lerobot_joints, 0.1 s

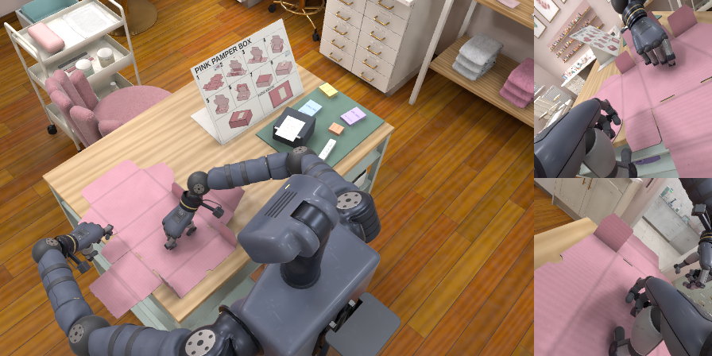R joints 59 28 -82 80 92 -51 -50, 508 -23 839, 1 1 -100, -1 100 1, 26, tips 16 19 107, 16 76 108, 6 43 74, -10 40 67, -21 39 60. L joints 60 27 -62 44 109 -65 -80, 648 168 873, 4 -17 -98, -21 96 -18, 26, tips 16 -19 106, 17 -75 107, 6 -44 74, -10 -40 66, -21 -39 60. Torso joints 752. Base. Camera -181 371 2233, 39 -44 -81, -72 -69 3
{"right_j1.pos": 58.7, "right_j2.pos": 27.6, "right_j3.pos": -81.6, "right_j4.pos": 80.4, "right_j5.pos": 91.7, "right_j6.pos": -50.8, "right_j7.pos": -49.7, "right_grip.pos": 27, "right_thumb_x.pos": 16.0, "right_thumb_y.pos": 18.6, "right_thumb_z.pos": 106.7, "right_index_x.pos": 16.2, "right_index_y.pos": 75.7, "right_index_z.pos": 107.5, "right_middle_x.pos": 6.3, "right_middle_y.pos": 43.5, "right_middle_z.pos": 74.1, "right_ring_x.pos": -10.1, "right_ring_y.pos": 39.8, "right_ring_z.pos": 66.6, "right_little_x.pos": -21.5, "right_little_y.pos": 39.3, "right_little_z.pos": 60.0, "left_j1.pos": 59.8, "left_j2.pos": 26.6, "left_j3.pos": -61.5, "left_j4.pos": 43.7, "left_j5.pos": 109.0, "left_j6.pos": -64.6, "left_j7.pos": -80.1, "left_grip.pos": 27, "left_thumb_x.pos": 16.1, "left_thumb_y.pos": -18.8, "left_thumb_z.pos": 106.1, "left_index_x.pos": 16.6, "left_index_y.pos": -75.1, "left_index_z.pos": 107.3, "left_middle_x.pos": 6.5, "left_middle_y.pos": -43.7, "left_middle_z.pos": 74.0, "left_ring_x.pos": -9.7, "left_ring_y.pos": -39.9, "left_ring_z.pos": 66.2, "left_little_x.pos": -21.0, "left_little_y.pos": -38.8, "left_little_z.pos": 59.6, "t1.pos": 752.1, "forward.pos": 0.0, "left.pos": 0.0, "turn_left.pos": 0.0}

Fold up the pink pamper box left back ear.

{"right_j1.pos": 57.7, "right_j2.pos": 26.4, "right_j3.pos": -82.2, "right_j4.pos": 77.6, "right_j5.pos": 91.9, "right_j6.pos": -50.7, "right_j7.pos": -51.4, "right_grip.pos": 39, "right_thumb_x.pos": 15.0, "right_thumb_y.pos": 14.6, "right_thumb_z.pos": 108.6, "right_index_x.pos": 14.2, "right_index_y.pos": 88.8, "right_index_z.pos": 112.5, "right_middle_x.pos": 6.1, "right_middle_y.pos": 43.2, "right_middle_z.pos": 73.8, "right_ring_x.pos": -10.2, "right_ring_y.pos": 40.0, "right_ring_z.pos": 67.1, "right_little_x.pos": -20.9, "right_little_y.pos": 38.5, "right_little_z.pos": 59.5, "left_j1.pos": 59.6, "left_j2.pos": 24.2, "left_j3.pos": -61.0, "left_j4.pos": 38.7, "left_j5.pos": 109.3, "left_j6.pos": -65.1, "left_j7.pos": -83.3, "left_grip.pos": 27, "left_thumb_x.pos": 16.0, "left_thumb_y.pos": -18.8, "left_thumb_z.pos": 106.1, "left_index_x.pos": 16.7, "left_index_y.pos": -75.2, "left_index_z.pos": 107.4, "left_middle_x.pos": 6.5, "left_middle_y.pos": -43.7, "left_middle_z.pos": 74.1, "left_ring_x.pos": -9.8, "left_ring_y.pos": -39.8, "left_ring_z.pos": 66.2, "left_little_x.pos": -21.4, "left_little_y.pos": -38.8, "left_little_z.pos": 58.8, "t1.pos": 751.0, "forward.pos": 0.0, "left.pos": 0.0, "turn_left.pos": 0.0}
